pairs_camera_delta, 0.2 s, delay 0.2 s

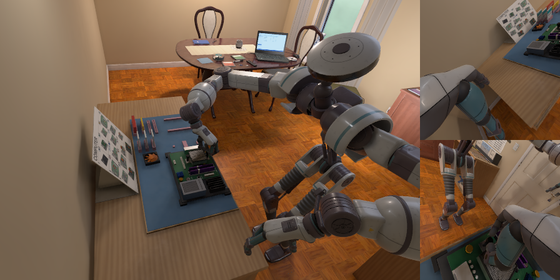R -15 71 1286, -9 78 62, 79 43 -42, 9, tips 22 36 134, 27 75 136, 9 55 86. L 193 339 744, -8 78 62, 100 7 4, 119, tips 22 14 152, 30 -130 154, 6 -130 154. Base. Camera 949, 9 -77 -63

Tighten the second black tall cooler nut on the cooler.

R: position x=+3 y=+1 z=-1 rotation rx=+3.2 ry=-26.7 rz=-21.8 grip=+1 thumb thumb_x=+2 thumb_y=+1 thumb_z=+0 index index_x=-1 index_y=+3 index_z=+0 middle middle_x=+0 middle_y=+0 middle_z=+6 | L: position x=-1 y=+1 z=+0 rotation rx=+0.1 ry=+0.0 rz=-0.1 | base forward=+0 left=+0 turn_left=+0.0
